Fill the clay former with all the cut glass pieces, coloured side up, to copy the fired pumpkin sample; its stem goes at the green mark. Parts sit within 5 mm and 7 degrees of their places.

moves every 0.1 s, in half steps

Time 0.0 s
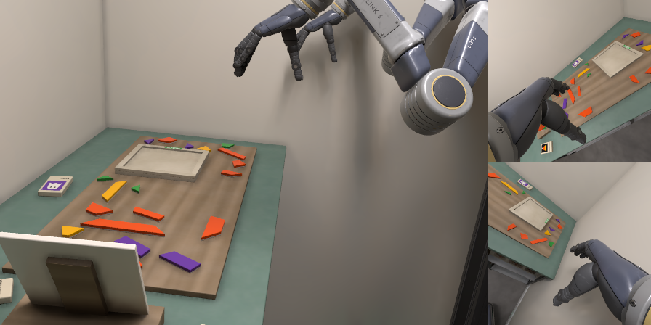C520 R552549623500600500401500517096t515488623i521606624m504606625r487607622l472604602e596534558 L513542503500600500599500483096t515512623i521394624m504394625r487393622l472396602e582542459

R504500502 L504498502
Rm500498500
Ri498500500m500481499r500489501l500498501
Ri496500500m500456485r500458494l502476507
Ri495500500m502444462r502436467l506446496
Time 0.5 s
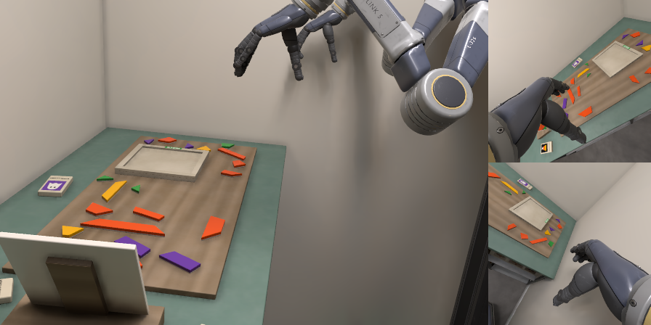C520 R553549623500600500401500517087t515488623i518605624m504574618r487579621l473591608e596534558 L513542503500600500599500483096t515512623i521394624m504394625r487393622l472396602e582542459

Rm502457456r503448447l507438468
Ri498500500m502481468r502477454l504461454
Rr501496475l502488462
Rm500499494r500500493l500501485
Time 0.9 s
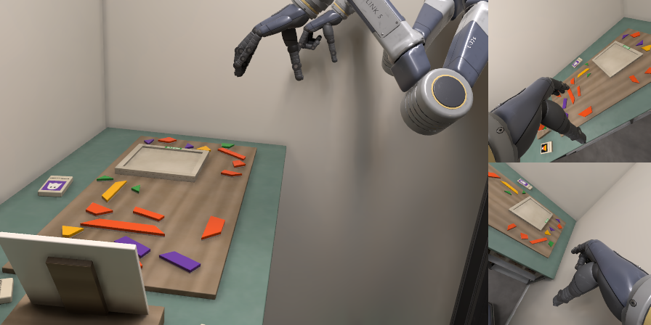C520 R553549623500600500401500517072t515488623i516605624m506544579r490540568l478539563e596534558 L513542503500600500599500483096t515512623i521394624m504394625r487393622l472396602e582542459

Rm500500495r500500498l501500495
R502502502r500500498 L502502502
R502512502e498512500 L502512502e498514500
R502526500l500500499e498528500 L504526502e498528500
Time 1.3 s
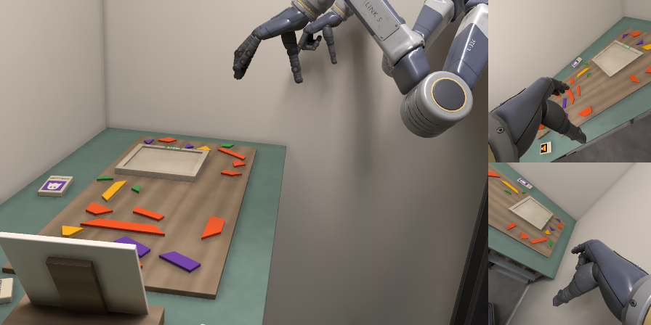C520 R553551623500600500401500517072t515488623i516605624m506544574r490540566l479539561e597535558 L513544504500600500599500483096t515512623i521394624m504394625r487393622l472396602e582543460

R502538500l500500499e500540500 L504538500e498538500
R502548502e504546500 L502546500e502546502
R504552502e504548500 L502550502e504548502
R504548502e504546500 L504546502e502546502
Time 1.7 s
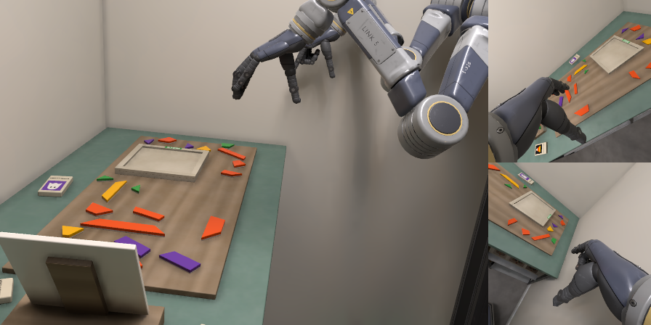C520 R553562623500600500401500517072t515488623i516605624m506544574r490540566l479539560e597545558 L513555503500600500599500483096t515512623i521394624m504394625r487393622l472396602e583553460

R504542502e500542500 L504540502e500542502
R504540502e498540500 L502538502e498540500
R502538502e498540502 L502538502e498540500
R502538502e498540502 L502538500e498538500
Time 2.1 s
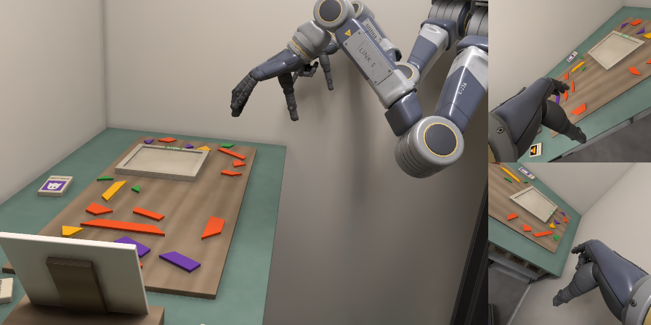C520 R552571623500600500401500517072t515488623i516605624m506544574r490540566l479539560e597554558 L513564503500600500599500483096t515512623i521394624m504394625r487393622l472396602e583562460

R502540502e500542500 L504540502e500540500
R504538500e500540500 L504538502e498540500
R504538500e498540500 L504536502e498540502
R502540502e498540500 L502536502e498540502
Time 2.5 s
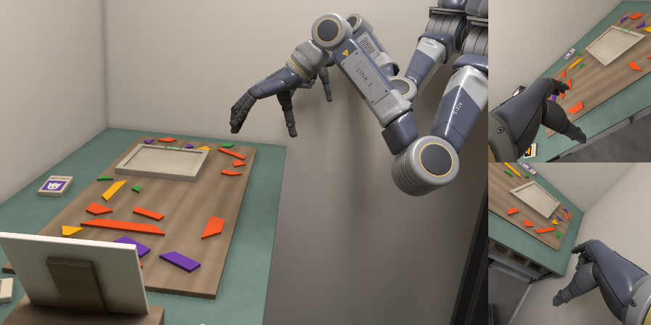C520 R553580623500600500401500517072t515488623i516605624m506544574r490540566l479539560e597563558 L513572504500600500599500483096t515512623i521394624m504394625r487393622l472396602e583571460

R502538502e498538502 L502536502e498538500
R502528502e492534501 L502528500e494532497
R502514502e492520501 L502514500e492520497
hold
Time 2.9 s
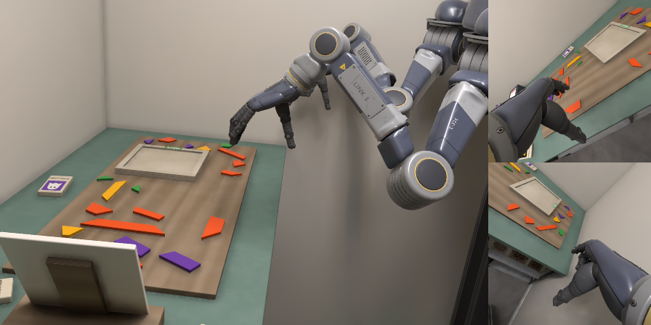C520 R552585623500600500401500517072t515488623i516605624m506544574r490540566l479539560e596570558 L513577503500600500599500483096t515512623i521394624m504394625r487393622l472396602e582578459

hold
hold
L504500502
hold
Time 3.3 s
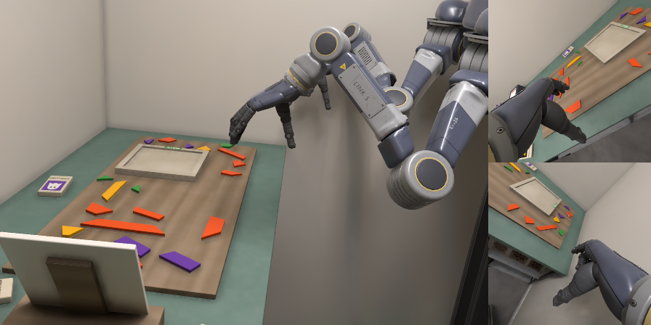C520 R553585623500600500401500517072t515488623i516605624m506544574r490540566l479539560e596570558 L513577503500600500599500483096t515512623i521394624m504394625r487393622l472396602e582578459

B502501503
B506502510
B513505521
B520508532
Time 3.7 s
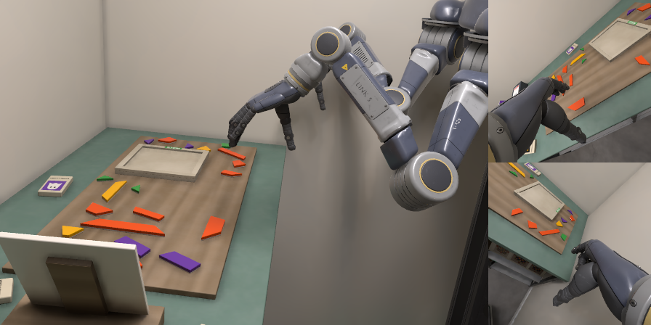C520 R546584619500600500401500512072t515488623i516605624m506544574r490540566l479539560e593570556 L512577497500600500599500488096t515512623i521394624m504394625r487393622l472396602e582578457

B527511543
B532513552
B537516560
B541518566
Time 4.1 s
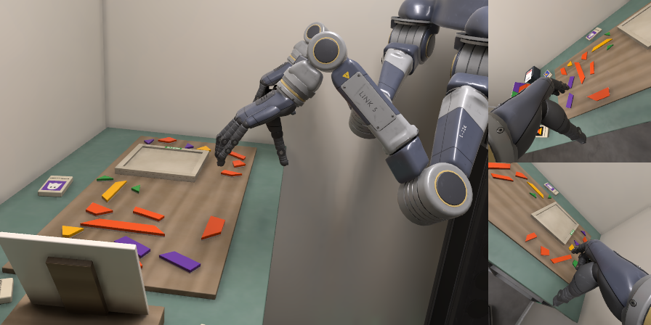C520 R520585596500600500400500496072t515488623i516605624m506544574r490540566l479539560e579570543 L506577470500600500600500504096t515512623i521394624m504394625r487393622l472396602e582578443

B544520572
B546521575
B547521577
B547521578
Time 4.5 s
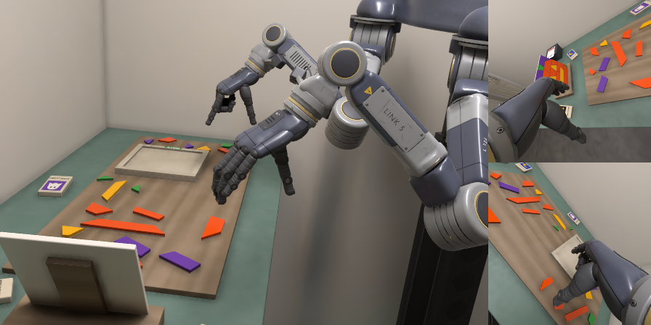C520 R492585557500600500404500473072t515488623i516605624m506544574r490540566l479539560e561570521 L507578432500600500596500527096t515512623i521394624m504394625r487393622l472396602e587578424

B546521577
B545520573
B542518569
R504500502 B538517563
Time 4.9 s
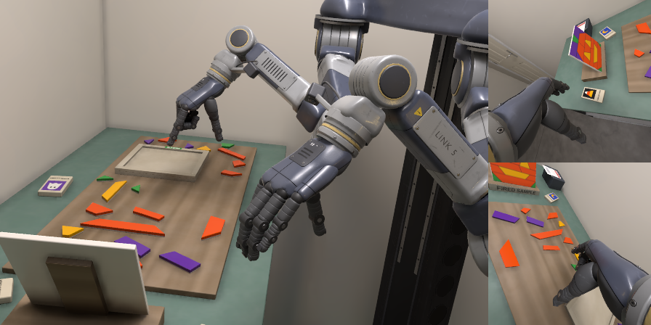C520 R474585516500600500412500453072t515488623i516605624m506544574r490540566l479539560e550570495 L517578397500600501588500547096t515512623i521394624m504394625r487393622l472396602e597578407

B533515555
B528512546
B523509536
B516506526
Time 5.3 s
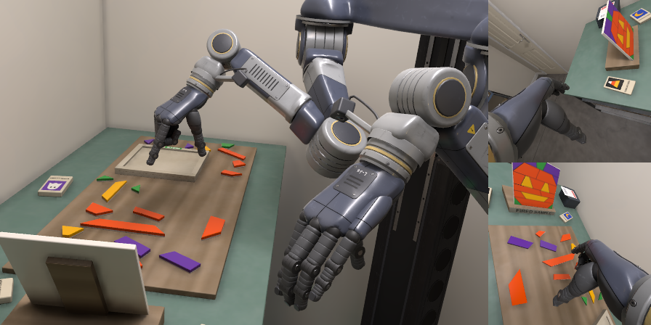C520 R468585490500600501419500441072t515488623i516605624m506544574r490540566l479539560e546570477 L526578377500600501581500558096t515512623i521394624m504394625r487393622l472396602e605578397

B509503515
hold
hold
hold
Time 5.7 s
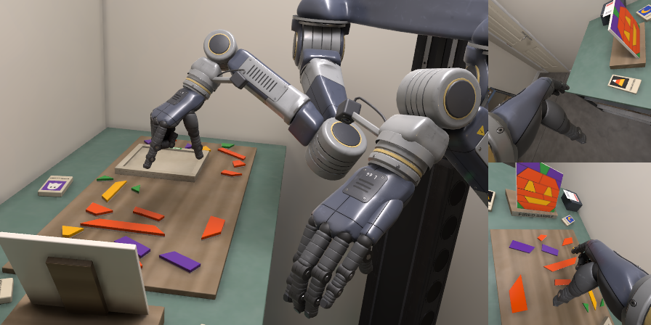C520 R468585487500600500420500440072t515488623i516605624m506544574r490540566l479539560e545570474 L527577376500600500580500560096t515512623i521394624m504394625r487393622l472396602e607578395

hold
hold
hold
hold
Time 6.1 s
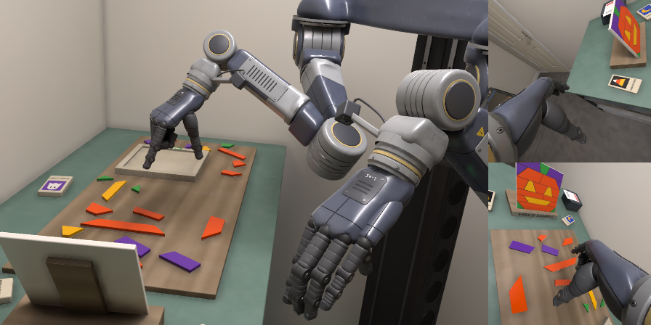C520 R468585487500600500420500440072t515488623i516605624m506544574r490540566l479539560e545570474 L527578375500600501580500560096t515512623i521394624m504394625r487393622l472396602e606578395

hold
R503506494498498500500t500502501i500498501
R505516484498494498500t500510501i499490501
R506522478498494498500t500512501i499489501
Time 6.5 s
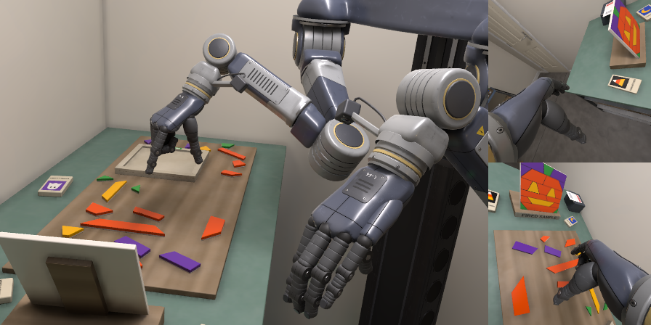C520 R468587484501600500421501438064t515492624i515599625m506544574r490540566l479539560e546570474 L527577376500600500580500560096t515512623i521394624m504394625r487393622l472396602e606578395

R506522476496494498500t500514501i500487500
R508524477496492498500i500487490
R508524477496492500500t500504499i500487485
R508526477496492498500t500500497i501489484
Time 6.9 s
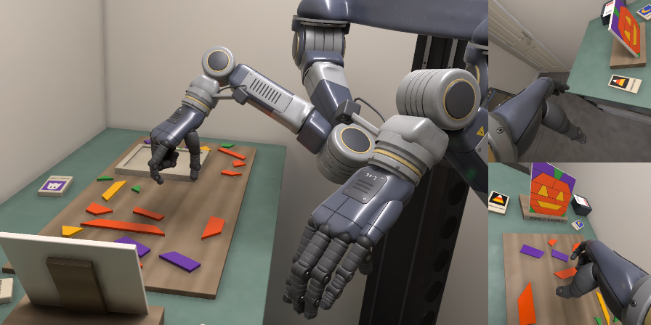C520 R470593478502600497425500434043t515504625i515581614m506544574r490540566l479539560e551573476 L527578375500600500580500560096t515512623i521394624m504394625r487393622l472396602e606578395

R506526476498492498500t500504494i501491491
R506526476498494498500t500510486i501491496
R508524477496494498500t500511483i500497499
R508524477496492498500t501510487i501497500e514502503
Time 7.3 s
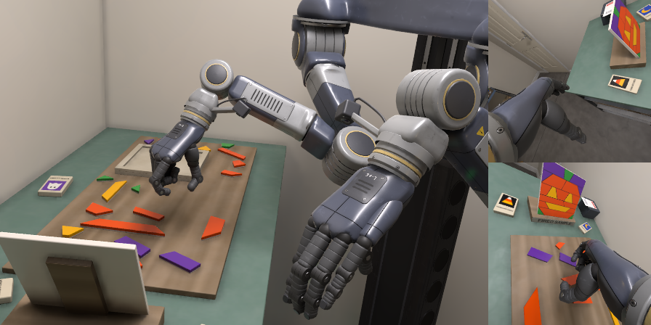C520 R472598472505600496429500430028t516515610i517573608m506544574r490540566l479539560e554575478 L527578375500600500580500560096t515512623i521394624m504394625r487393622l472396602e606578395

R506526476496492498500t501509494e512500501
R506526476498494498500t500501501i501495499
R506526478498494498500t500508499i501489496m500500497r500501498l500500498
R506526478496492498500t500503499i499500500m501500500r500501500l501500500
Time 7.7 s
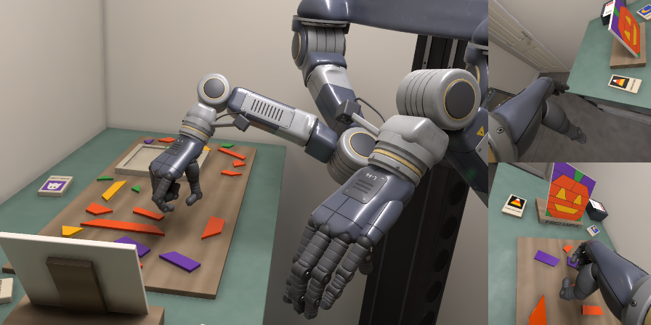C520 R473604467507600494433501426018t516522608i518565606m506544573r490540565l479539559e556575479 L527578375500600500580500560096t515512623i521394624m504394625r487393622l472396602e606578395

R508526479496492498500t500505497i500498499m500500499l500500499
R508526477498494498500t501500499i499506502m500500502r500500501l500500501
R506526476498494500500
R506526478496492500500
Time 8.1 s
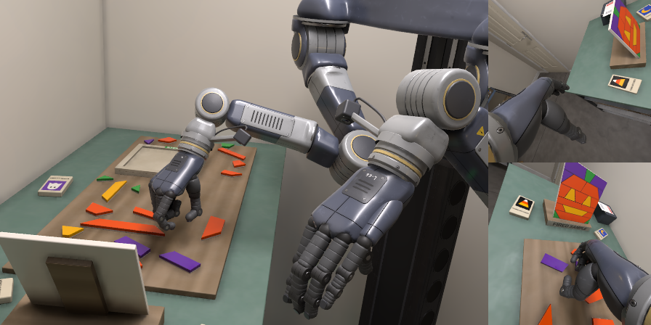C520 R475610461509599493437500423018t517524606i517570607m506544574r490541566l478539560e558577481 L527578375500600500580500560096t515512623i521394624m504394625r487393622l472396602e606578395

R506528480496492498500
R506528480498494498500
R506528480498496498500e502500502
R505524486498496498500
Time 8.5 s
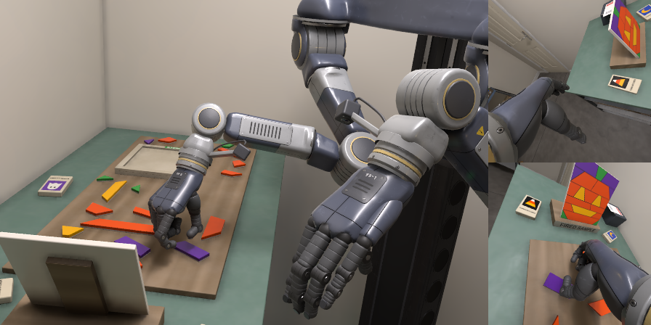C520 R476617456511599492440500420019t517524606i517571608m506544574r490541566l478539560e559578482 L527578375500600500580500560096t515512623i521394624m504394625r487393622l472396602e606578395

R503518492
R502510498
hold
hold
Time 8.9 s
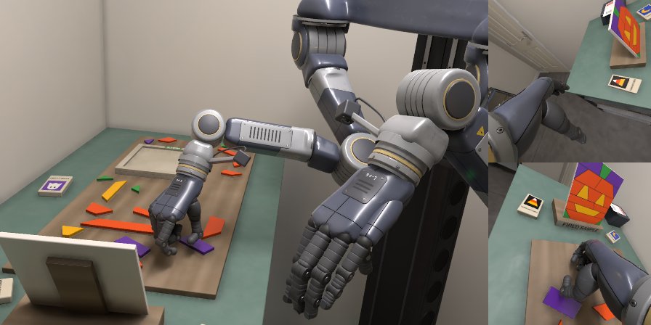C520 R476619455511599492441500419019t517524606i517571608m506544574r490541566l478539560e559579483 L527578375500600500580500560096t515512623i521394624m504394625r487393622l472396602e607578395

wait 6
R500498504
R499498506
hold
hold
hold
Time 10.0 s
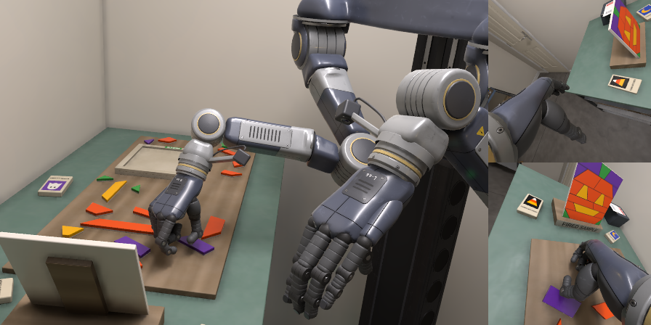C520 R476618456511599492441500419019t517524606i517571608m506544574r490541566l478539560e559579483 L527578375500600500580500560096t515512623i521394624m504394625r487393622l472396602e607578395

R508484519500502500500
R514472539500504500500
R521480560498506500500
R524498568498508500500e521508514
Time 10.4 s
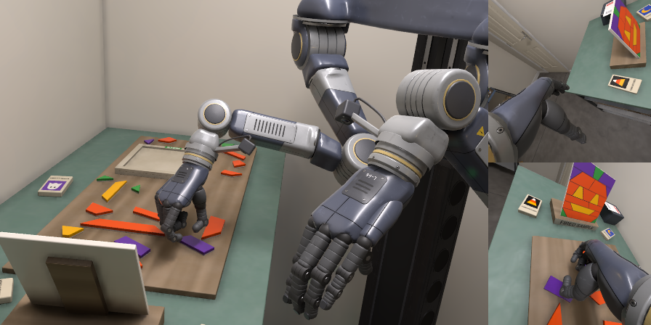C520 R479615463511599491438500421019t517524606i517571608m506544574r490541566l478539560e561580484 L527578375500600500580500560096t515512623i521394624m504394625r487393622l472396602e607578395

R521514556500508500500
R513524535
R504518518
R501506508
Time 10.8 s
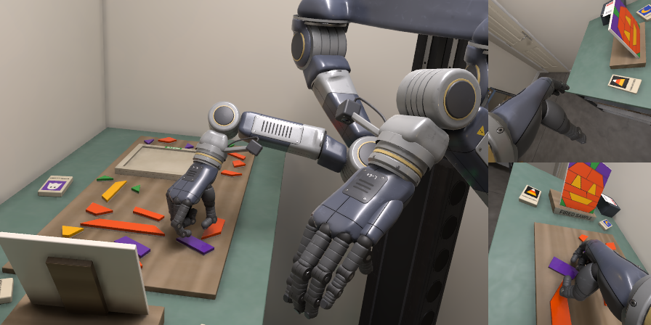C520 R482618471510599491436500423019t517524606i517571608m506544574r490541566l478539560e565582487 L527578376500600500580500560096t515512623i521394624m504394625r487393622l472396602e607578395

hold
hold
hold
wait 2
R503514490500502500500
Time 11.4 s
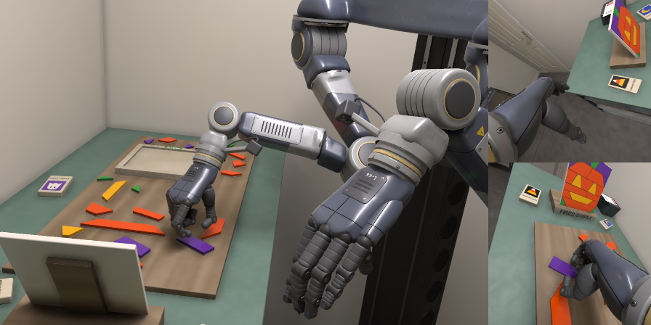C520 R482619471510599491436500424019t517524606i517571608m506544574r490541566l478539560e564582487 L527578375500600500580500560096t515512623i521394624m504394625r487393622l472396602e607578395

R506526480
R505526484
R503520494
R502512500
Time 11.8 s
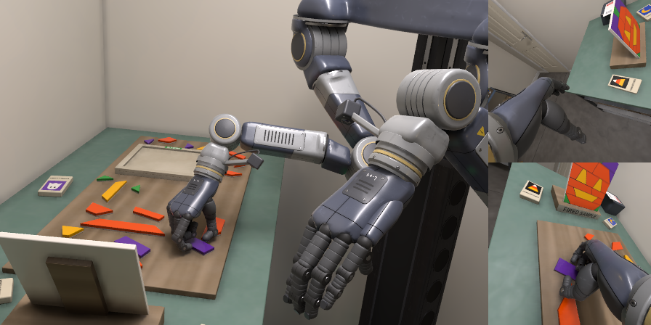C520 R482624468511599491435500424019t517524606i517571608m506544574r490541566l478539560e567582489 L527578375500600500580500560096t515512623i521394624m504394625r487393622l472396602e607578395

hold
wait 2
Rt500504500i500495500
hold
hold
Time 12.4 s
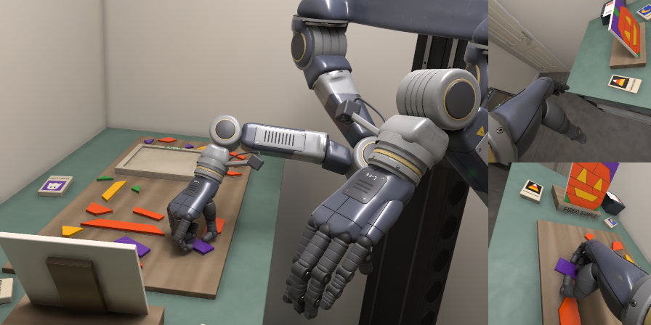C520 R483624468510599491435500424015t517526606i517568608m506544574r490541566l478539560e567582489 L527578375500600500580500560096t515512623i521394624m504394625r487393622l472396602e607578395

Rt500499500i500499500
Rt500500499i500498499m500500499l501500499
Rt500503499i501495498m500500497r500500497l501500498
Rt500505498i501494497l501500497
Rt500505499i501495498m500500497r500500497
Rt500506499i501493498m500500497r500500497l501500497e498482480
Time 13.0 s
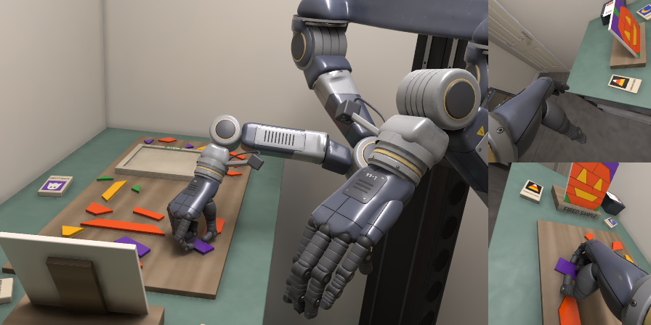C520 R483624468510599491435500424014t517526606i517566608m506544571r490540563l479539557e567582489 L527578376500600500580500560096t515512623i521394624m504394625r487393622l472396602e607578395

Rm500500497r500500497e494456455
Rm500500497l501500498e491438445
Rm500500497r500500497l500500498e485430446
Re481428448
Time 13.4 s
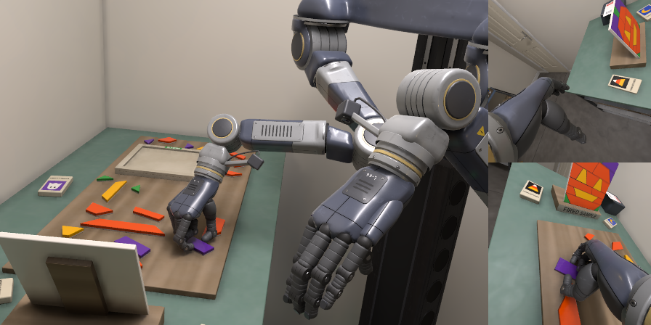C520 R483624468510599491435500424014t517526606i517566608m506544567r490540560l479539554e566570478 L527578375500600500580500560096t515512623i521394624m504394625r487393622l472396602e606578395

Rt501506498m500500497r500501497l500501498e474428453
Re472426457
Rm500500497e467424463
Rm500501498r499501498l500501499e465426469
